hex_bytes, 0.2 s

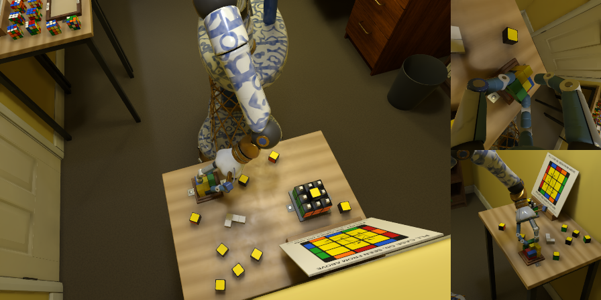R -111 793 319, -66 73 -18, -59 -37 72, 40, tips 0 -29 147, 21 12 145, -27 15 147. Camera 879, -6 88 47, 100 7 0

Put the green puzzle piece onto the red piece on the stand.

7F07F381F81A7DD805D2B800800800800800800800800800
